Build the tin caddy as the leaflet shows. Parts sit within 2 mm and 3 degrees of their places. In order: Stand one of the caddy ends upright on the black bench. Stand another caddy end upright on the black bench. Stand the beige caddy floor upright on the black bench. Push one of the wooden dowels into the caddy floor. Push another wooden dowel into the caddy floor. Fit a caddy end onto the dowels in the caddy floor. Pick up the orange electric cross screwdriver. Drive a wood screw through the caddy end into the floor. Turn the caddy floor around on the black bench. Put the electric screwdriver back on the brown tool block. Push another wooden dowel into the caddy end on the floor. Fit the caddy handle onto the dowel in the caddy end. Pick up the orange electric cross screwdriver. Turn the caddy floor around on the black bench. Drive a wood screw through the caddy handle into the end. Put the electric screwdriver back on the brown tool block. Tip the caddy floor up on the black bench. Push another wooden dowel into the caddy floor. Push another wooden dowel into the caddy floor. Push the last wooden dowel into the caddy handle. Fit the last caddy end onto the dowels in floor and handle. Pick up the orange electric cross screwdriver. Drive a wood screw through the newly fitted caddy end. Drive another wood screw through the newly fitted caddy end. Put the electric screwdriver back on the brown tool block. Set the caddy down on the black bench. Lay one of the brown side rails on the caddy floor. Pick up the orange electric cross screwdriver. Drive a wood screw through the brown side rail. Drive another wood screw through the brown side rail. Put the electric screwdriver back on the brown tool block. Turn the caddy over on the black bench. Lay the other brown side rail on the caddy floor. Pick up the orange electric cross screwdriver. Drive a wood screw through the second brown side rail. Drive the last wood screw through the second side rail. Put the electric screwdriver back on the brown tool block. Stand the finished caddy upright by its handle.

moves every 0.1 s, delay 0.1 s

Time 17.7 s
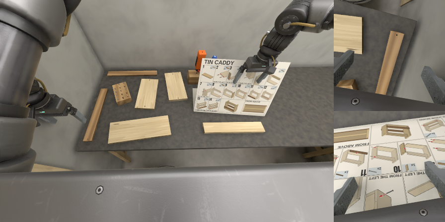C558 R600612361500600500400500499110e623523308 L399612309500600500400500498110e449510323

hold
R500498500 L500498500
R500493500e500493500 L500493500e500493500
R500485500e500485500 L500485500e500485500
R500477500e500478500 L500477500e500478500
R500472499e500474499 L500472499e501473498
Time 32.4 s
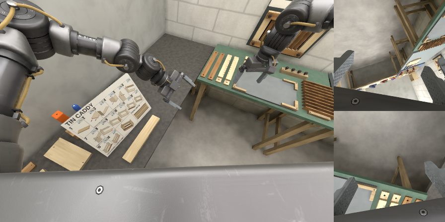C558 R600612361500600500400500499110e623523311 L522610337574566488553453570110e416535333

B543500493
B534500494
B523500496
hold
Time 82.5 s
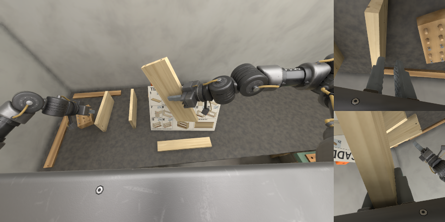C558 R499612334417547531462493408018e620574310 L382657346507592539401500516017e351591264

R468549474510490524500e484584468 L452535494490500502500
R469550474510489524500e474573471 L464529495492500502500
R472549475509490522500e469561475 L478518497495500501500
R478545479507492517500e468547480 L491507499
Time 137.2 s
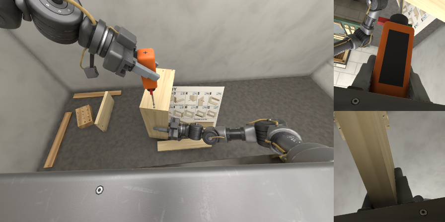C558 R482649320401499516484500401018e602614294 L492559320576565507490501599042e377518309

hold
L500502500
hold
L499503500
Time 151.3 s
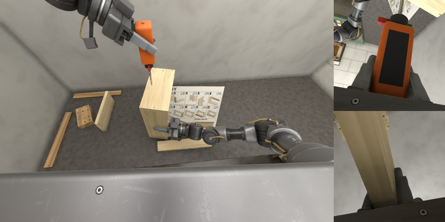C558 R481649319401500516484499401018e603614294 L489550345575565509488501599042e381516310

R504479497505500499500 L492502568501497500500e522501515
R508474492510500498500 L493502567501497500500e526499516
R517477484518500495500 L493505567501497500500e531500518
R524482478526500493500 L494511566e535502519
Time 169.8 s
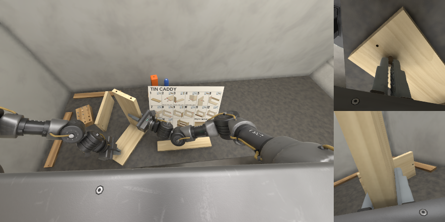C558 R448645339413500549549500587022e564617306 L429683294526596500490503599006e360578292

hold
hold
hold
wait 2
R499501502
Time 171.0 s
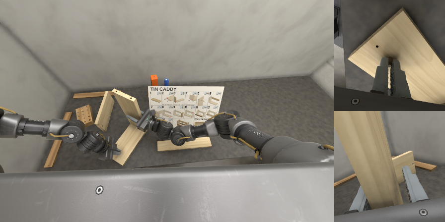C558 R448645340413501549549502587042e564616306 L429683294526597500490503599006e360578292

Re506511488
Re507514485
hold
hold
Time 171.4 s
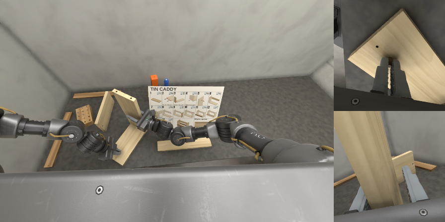C558 R448645340413501549549501587042e566620301 L428683294526597500490503599006e360578292

hold
L500507501
L500504501
L500500501500500501511
L500499501
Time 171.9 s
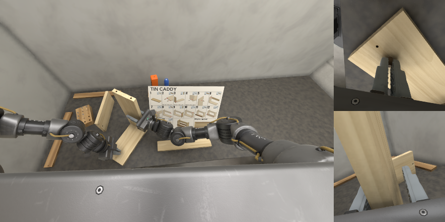C558 R448645339413501549549502587042e566620301 L429683294526597500490503599006e360578292

hold
L500499499
R502500498 L500498499
R510500494 L500493500
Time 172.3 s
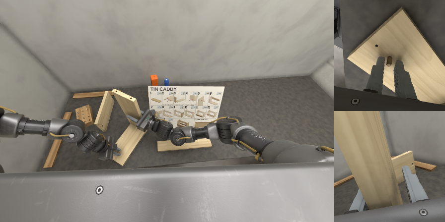C558 R448645339413501549549502587042e566620301 L429683294525597500490503599017e360577292

R521501488 L500486501500500500540
R538501481500500499500 L500474501500500499540
R549502475500499498540 L501461500500500499537
R552508474498496490540 L502448502500499498500e489466498
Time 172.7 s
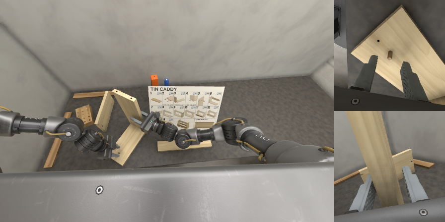C558 R459645333413502549549501587042e580620298 L429675294526596500490503599053e358571291

R549516477496494480538 L503440505501499497500e488461496
R544523481495491472500 L504437510501499496500e488458495
R543528482493489467500 L504437515501499495500e491459493
R544529483492489464500 L505437520500499495500e494459495
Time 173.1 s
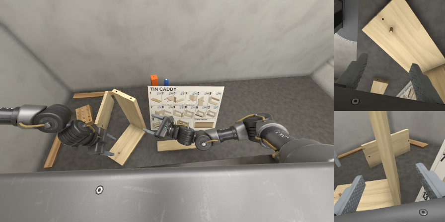C558 R477652324413529540540494591085e598607305 L430651297531595502488501599068e352555289

R546528482493489463500e511466521 L507438524500499495500e497459496
R547528483493489463500e496445537 L508440528501499495500e499461498
R550527483492488463500 L509442531501499495500
R551526486493488462500 L510443535501499495500
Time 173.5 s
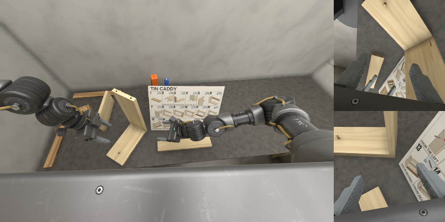C558 R494662316433571523522489597085e599587318 L433627307537593504487501599068e351540287

R551527484492489461500 L509446537501499495500
R552525485493489462500 L510445538501499494500
R552522487493490463500 L511447539501499494500e507474503
R543517490495492469500 L513457544502499493500e511480509
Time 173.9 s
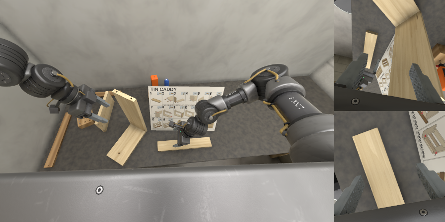C558 R515673309473596506502494600085e581574329 L437605321544590505485501599068e354529288

R531511493496494477500e464500505 L515468551502498493500e514487516
R517506497498497487500e482506500 L516482558502498492500e517497523
R507503500499499494500e493505499 L518493563503498491500e519505527
L518505564503498491500e521512530
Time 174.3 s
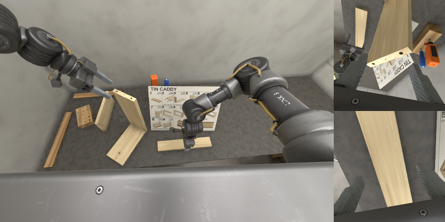C558 R526676306499600500494500600085e572574330 L443593342552585508483501599068e361526296

L516514563503497491500e523517531
L515524558502497491500e523523530
L515532556503497492500e525528530
L517538553503498493500e527533530
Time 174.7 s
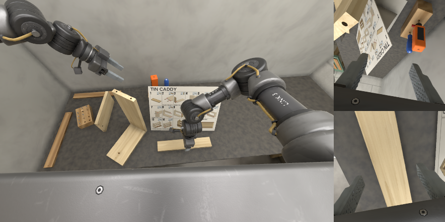C558 R526676306500600500494500600085e572574330 L451601369563577512480500598068e371534309

L519540551503498493500e530534529
R500500500 L522543545502498493500e534536527
L525547540502498493500
L527551531502498494500
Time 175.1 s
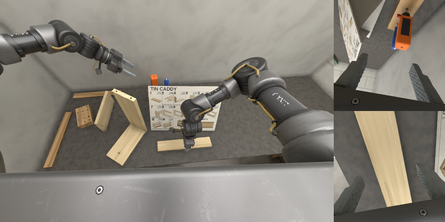C558 R525676306500600500494500600085e571574330 L459614385569571515479500598068e385548320

L528554522502498495500
L524547514502498496500
L517535508502498497500
L509519504
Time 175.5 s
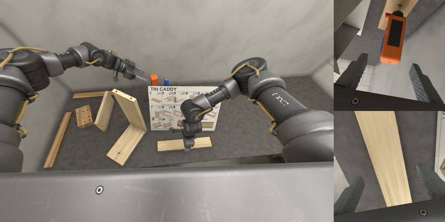C558 R525676306500600500494500600085e571574330 L469634394574565518477500597068e397563324

L503508501
hold
hold
hold
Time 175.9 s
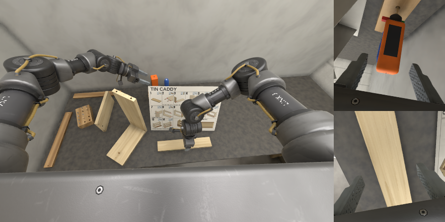C558 R525676306500600500494500600085e571574330 L470636395574564519476499597068e398565324

hold
hold
R500500499 L500500499
R501500498
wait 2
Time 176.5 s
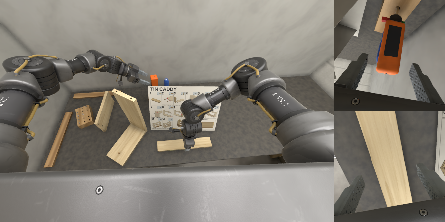C558 R526676306500600500494500600085e572574330 L470636394574565519476499597068e398565324

hold
R500505500
R499511500
R500518500500499500500
R500522500 L500500500
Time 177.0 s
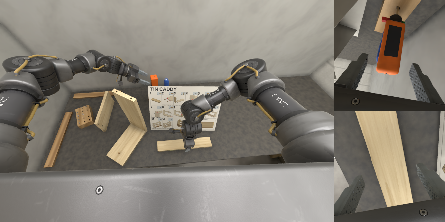C558 R525679306500600500494500600085e571577329 L470636394574565519476499597068e398565324

R500522499
R500519499e503518493
R500514500e506516493
R500510500e507514493
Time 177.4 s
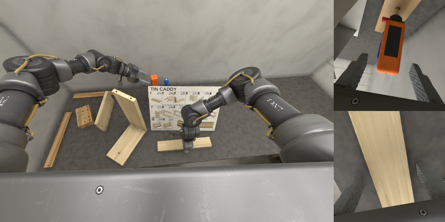C558 R526687306500600499493501600085e572584327 L470636394574565519476499597068e398565324

R500505500
hold
hold
R500500500500500500460
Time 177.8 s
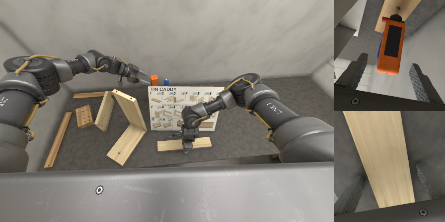C558 R526690306500600500493500600085e573586326 L470637394574565519476499597068e398565324

R500500500500500500460
R500500500500500500460
hold
R500500500500500500460
R500500499500500500460
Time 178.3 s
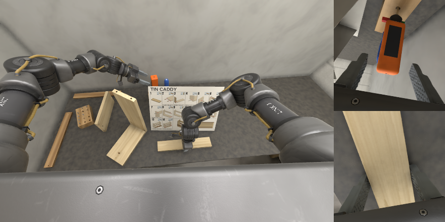C558 R525690306500600500493500600060e573586326 L470637394574565519476499597068e398565324

R500500500500500500490
R500500500500500500490
R500500500500500500490
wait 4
R500493500
R499485500500500501500
R492474499501501504500
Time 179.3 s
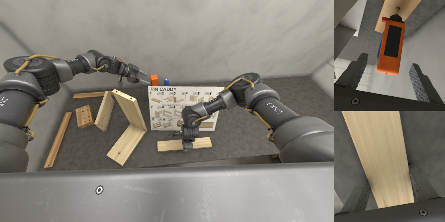C558 R525687306500600500493500600060e574585326 L470637394574565519476499597068e398565324

R482467497502502508500
R463463494503504515500
R447463492504507522500
R437463490505508526500
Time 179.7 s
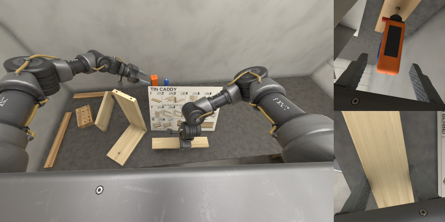C558 R512673304481598505499495600060e576580328 L470637394574565519476499597068e398565324

R436463489505508527500
R436463490505508528500e506523490
R434463489506508529500e508535484
R434465489506509530500e509550472
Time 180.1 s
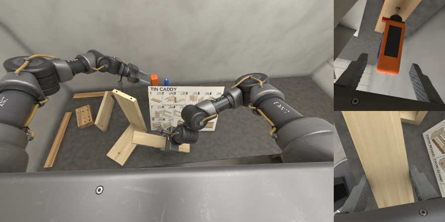C558 R486659300447584516513490599060e578588324 L470637394574565519476499597068e398565324

R435466489506509530500
R438469491505509528500
R442472493505509527500
R440473492506509528500
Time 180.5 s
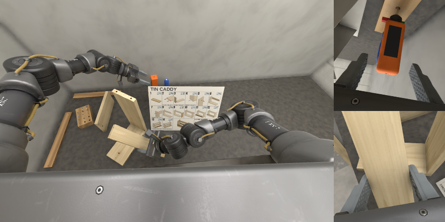C558 R461646296423557528528491596060e576614306 L470637394574565519476499597068e397565324

R438472492507510530500
R436471491507511531500e446543441
R436472491507511531500
R446480491506509526500
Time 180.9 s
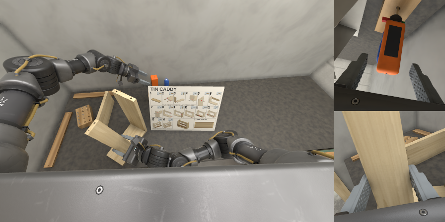C558 R436635294412519543543497590060e557632284 L470637394574565519476499597068e398565324

R460494492505506519500
R477506494503504511500
R490513497
R498511499
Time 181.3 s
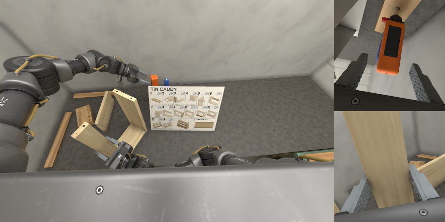C558 R425637292413501549549502587060e545635273 L470637394574565519476499597068e398565324

R500505499
hold
hold
R500500499
R500501500
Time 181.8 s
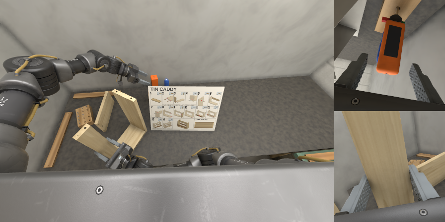C558 R425637292413501549549502587060e545635273 L470637394574565519476499597068e398565324

R500503500
R500505499501499500500
R499507498
R499507499501500500500
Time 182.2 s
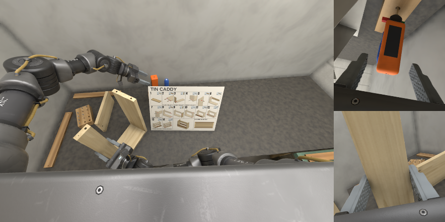C558 R425639291413501549549501587060e545635272 L470637394574565519476499597068e398565324

R500507499501500500500
R500506500
R500507501
hold
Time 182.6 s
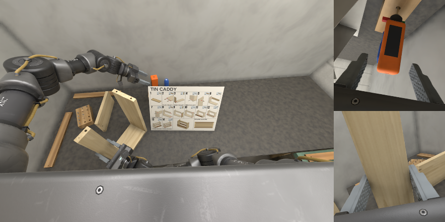C558 R424640291413500548548500587060e544636272 L470637394574565519476499597068e397565325

hold
R500505501
R501502501
R501499501
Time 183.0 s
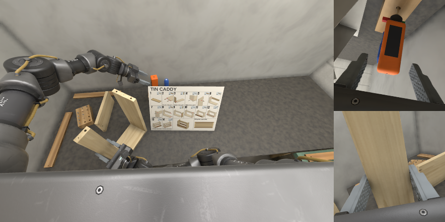C558 R424640291413499548548500587060e545636272 L470637394574565519476499597068e398565324

R501496501
hold
hold
hold
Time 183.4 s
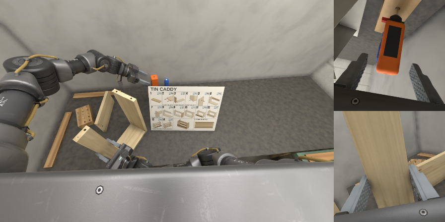C558 R424639291412501548548500588060e545635272 L470637394574565519476499597068e398565324

R500499500
hold
hold
R500501500
R500502500
